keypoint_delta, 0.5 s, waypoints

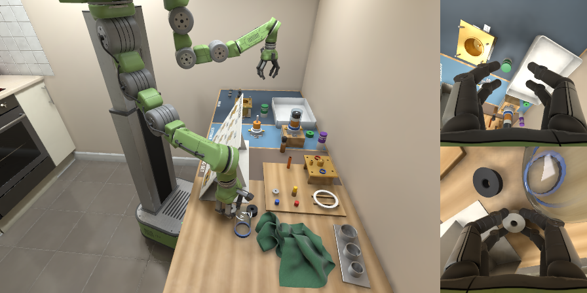R 26 657 527, 9 99 10, -54 14 -83, 16, tips 19 -15 146, 18 17 146, -18 19 146, -18 -17 146. L 266 449 1317, 0 100 0, 94 0 33, 45, tips 18 31 146, 18 -30 146, -18 -31 147, -18 32 146. Base. Camera 683, -1 59 81, 100 2 0

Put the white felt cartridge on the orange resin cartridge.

R489412471495502484505497514t499509496i500486494m500484495r500515494 L499499499505500502496501499t500500500i500499500m500500500r500500500 B501501500
